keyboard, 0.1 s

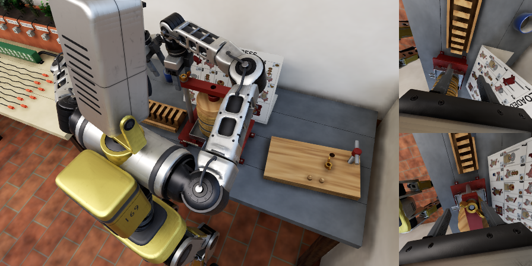R -121 664 719, 0 100 0, 41 0 91, 70. L -228 728 863, 31 94 -14, 42 0 91, 56. Base. Camera 999, -8 81 59, 100 9 0

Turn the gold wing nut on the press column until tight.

R> d3 s8
